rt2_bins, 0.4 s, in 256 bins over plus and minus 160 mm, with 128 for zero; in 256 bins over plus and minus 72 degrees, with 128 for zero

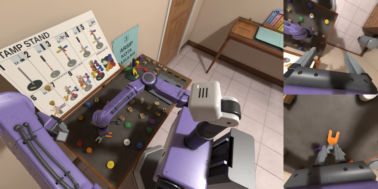R 503 59 791, 9 8 -99, -75 67 -1, 26. L 493 253 1196, 0 0 -100, 0 100 0, 94. Base. Camera 209 272 1673, 18 -55 -81, -91 -41 8

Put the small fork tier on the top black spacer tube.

0 98 80 159 134 123 118 255 128 128 128 128 128 128 0 128 128 128
